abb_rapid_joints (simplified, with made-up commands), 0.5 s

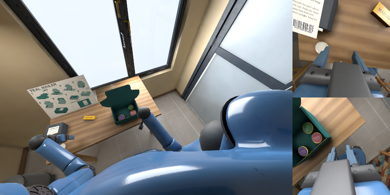R joints -27 -8 123 -16 -102 46, 411 -117 138, 32 -14 -94, -41 -91 0, 32. L joints 44 8 97 9 -92 -37, 430 498 83, 26 2 -96, 9 -100 0, 75. Torso joints 687. Base. Camera 99 -22 862, 54 -17 -82, -30 -95 0
T_ROB_R: MoveAbsJ [-26.6,-7.7,122.8,-15.8,-101.5,45.5], v10, fine, tool0;
T_ROB_R: g_MoveTo 32.3;
T_ROB_L: MoveAbsJ [43.6,7.7,96.5,9.5,-92.3,-36.7], v10, fine, tool0;
T_ROB_L: g_MoveTo 75.3;
Set_torso [686.6];
Set_base [0.0,0.0,0.0];

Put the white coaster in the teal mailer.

T_ROB_R: MoveAbsJ [-26.4,-7.8,122.9,-15.8,-101.5,45.4], v10, fine, tool0;
T_ROB_L: MoveAbsJ [51.9,13.3,86.4,10.8,-89.0,-45.5], v200, fine, tool0;
